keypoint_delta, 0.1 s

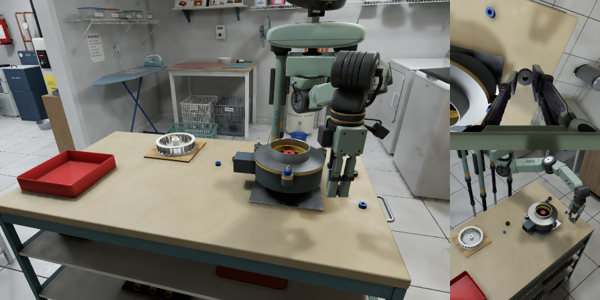R 234 327 507, 0 100 1, -1 1 -100, 27. Base. Camera 456, -1 42 91, 100 3 0

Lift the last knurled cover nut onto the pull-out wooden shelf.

R516544485505500487495500507 B500500500
